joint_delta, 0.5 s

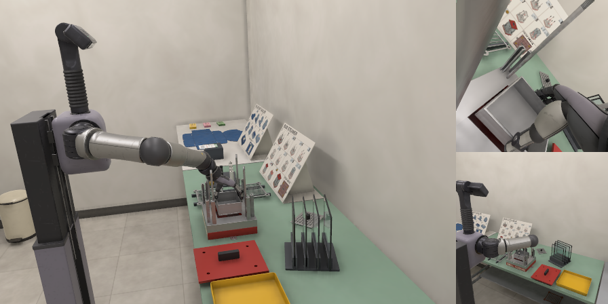R joints 89 36 68 96 -132 -54 80, 560 -66 888, -3 2 -100, 100 1 -3, 81, tips 12 -13 102, 18 87 104, 3 87 105, -10 87 103. Torso joints 826. Base. Camera 364 -1423 1503, 15 94 -29, 98 -17 -6

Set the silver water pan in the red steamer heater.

R484491490487481513507492t496520502i500478503m501487501r500492502 B500500500
